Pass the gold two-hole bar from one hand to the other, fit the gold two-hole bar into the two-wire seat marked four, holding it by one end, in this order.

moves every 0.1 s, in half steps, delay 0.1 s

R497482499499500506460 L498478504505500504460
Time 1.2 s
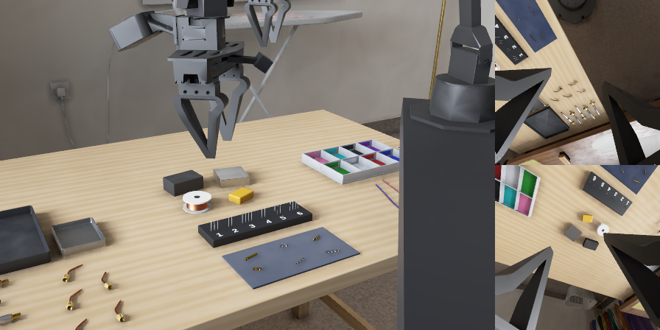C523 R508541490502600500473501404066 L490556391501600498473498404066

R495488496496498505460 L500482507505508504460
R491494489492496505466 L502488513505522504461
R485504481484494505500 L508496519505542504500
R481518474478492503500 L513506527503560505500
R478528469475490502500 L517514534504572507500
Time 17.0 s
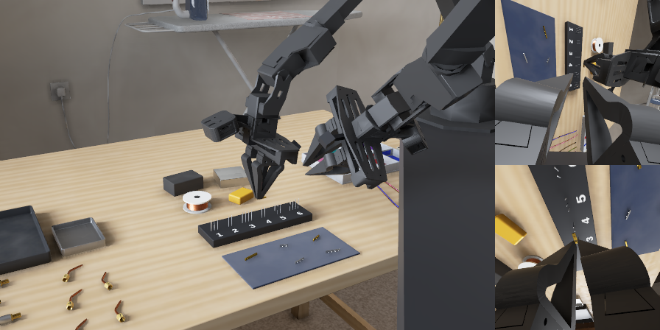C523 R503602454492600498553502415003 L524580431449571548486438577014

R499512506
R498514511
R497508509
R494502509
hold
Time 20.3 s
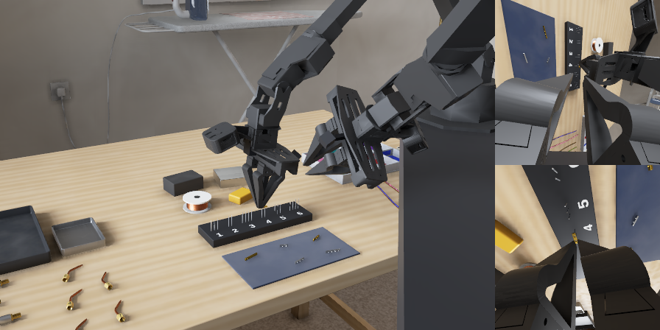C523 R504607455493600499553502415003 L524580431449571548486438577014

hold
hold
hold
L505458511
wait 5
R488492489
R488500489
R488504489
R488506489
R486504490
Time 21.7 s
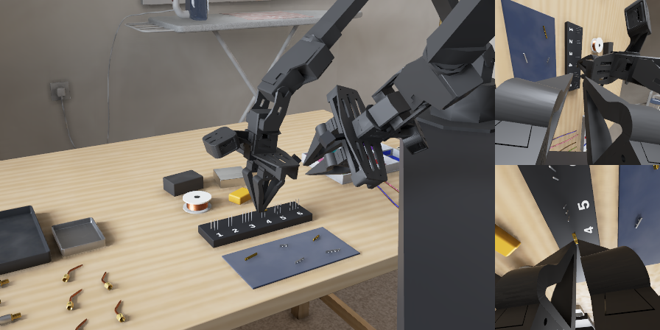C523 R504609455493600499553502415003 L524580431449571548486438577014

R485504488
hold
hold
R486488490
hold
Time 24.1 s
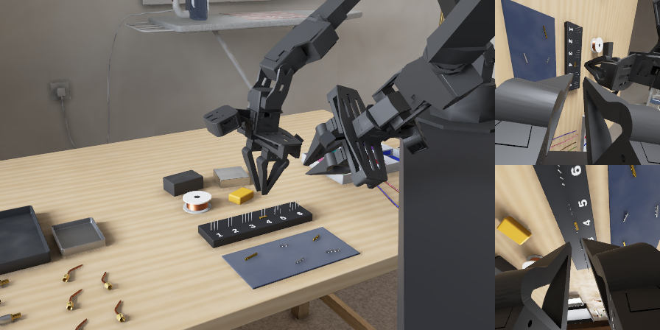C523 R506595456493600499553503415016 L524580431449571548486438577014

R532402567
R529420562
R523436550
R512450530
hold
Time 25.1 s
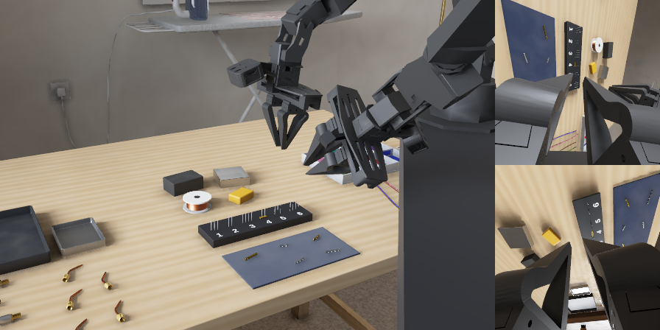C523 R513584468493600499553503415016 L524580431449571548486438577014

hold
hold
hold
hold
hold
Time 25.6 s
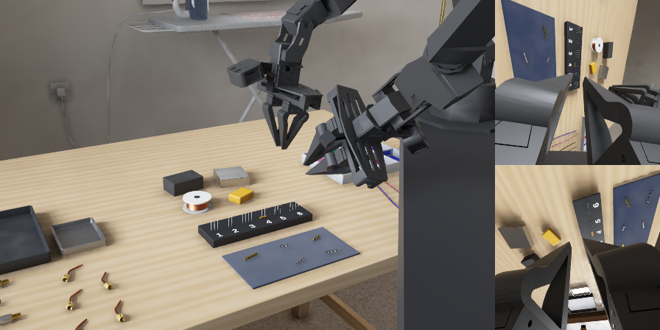C523 R513584468493600499553503415016 L524580431449571548486438577014

hold
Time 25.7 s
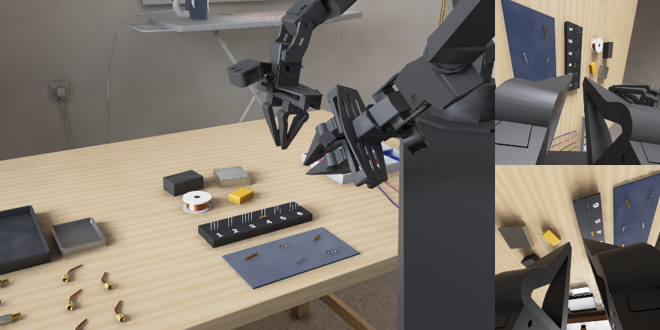C523 R513584468493600499553503415016 L524580431449571548486438577014

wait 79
R489476498
hold
hold
hold
hold
hold
hold
hold
hold
hold
hold
hold
hold
hold
hold
hold
hold
hold
hold
hold
hold
hold
hold
hold
hold
hold
hold
hold
hold
hold
hold
hold
hold
hold
hold
hold
hold
hold
hold
hold
hold
hold
hold
hold
hold
hold
hold
hold
hold
hold
hold
hold
hold
hold
hold
hold
hold
hold
hold
hold
hold
hold
hold
done
